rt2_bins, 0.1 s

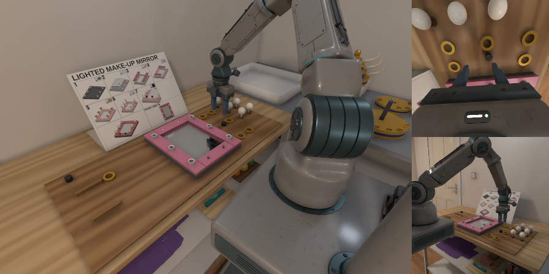R 501 -260 79, 1 0 -100, -99 10 -1, 53. Base. Camera 19 410 534, 52 -62 -59, -77 -64 0

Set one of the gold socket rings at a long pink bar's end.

0 123 122 122 128 128 128 133 128 128 128
